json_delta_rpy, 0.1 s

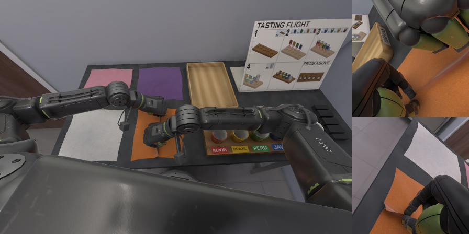R 237 117 25, 0 2 -100, -15 99 2, 0, tips 15 41 122, 16 54 124, 7 45 63, -10 43 56, -22 42 51. L 382 139 13, 26 1 -97, -15 99 -3, 0, tips 15 -39 122, 17 -53 122, 7 -43 71, -10 -40 63, -21 -39 57. Base. Head 10 60. Camera 87 14 539, 49 9 -87, 17 -98 0

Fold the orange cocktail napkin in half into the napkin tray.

{"right": {"position": {"x": 0.1, "y": -0.4, "z": 0.0}}, "left": {"position": {"x": 0.1, "y": -0.4, "z": 0.0}, "grip": 0.09, "thumb": {"thumb_x": 0.0, "thumb_y": -1.3, "thumb_z": -0.1}, "index": {"index_x": 0.0, "index_y": -1.1, "index_z": 0.0}}}
